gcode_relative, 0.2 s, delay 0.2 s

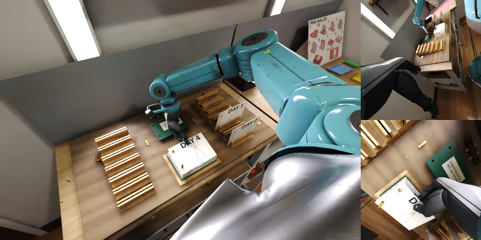R 365 -308 880, -86 -2 -52, 51 -14 -85, 7, tips 16 38 124, 21 61 126, 4 59 124. L 361 330 1055, 0 0 -100, -49 87 0, 96, tips 15 12 123, 21 -106 124, 4 -106 125. Base. Head -42 48. Camera 118 -53 1388, 50 -45 -74, -67 -74 0

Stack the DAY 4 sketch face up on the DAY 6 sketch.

T1 G91 G1 X7.2 Y-10.9 Z-1.7 A-0.4 B-4.2 C0.2 S15.4
